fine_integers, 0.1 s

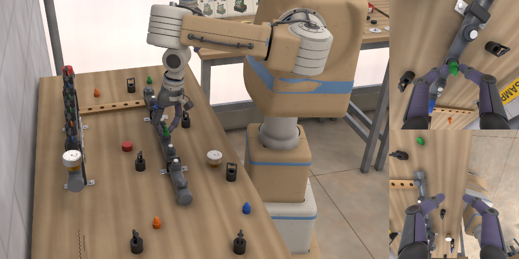R 289 -270 181, 0 0 -100, -96 -27 0, 35, tips 0 -27 146, 0 25 146. L 345 55 69, 15 3 -99, 69 71 13, 17, tips 0 17 146, 0 -17 146. Base. Camera 239 1190 840, 2 -83 -56, -100 -2 1
28901,-26960,18099,24981,-19018,-56,3538,0,-2678,14556,0,2519,14634,34520,5550,6897,11373,27843,1309,1720,0,1674,14607,0,-1706,14568,0,0,0

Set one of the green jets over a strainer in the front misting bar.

28908,-26965,18101,24986,-19022,-60,3583,0,-2663,14554,0,2601,14638,34505,5551,6824,11372,27851,1320,2514,0,2174,14607,0,-2206,14568,2,4,2
